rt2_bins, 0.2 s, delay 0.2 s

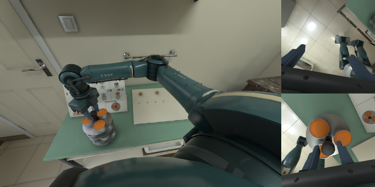R 456 -15 223, 0 0 -100, 65 -76 0, 42. L 277 401 502, 0 0 -100, 0 -100 0, 110. Base. Head -34 41. Camera 99 -47 594, 62 -42 -66, -56 -83 0

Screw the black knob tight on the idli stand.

0 128 128 128 128 128 219 157 128 128 128 128 128 128 0 128 128 128 128 128
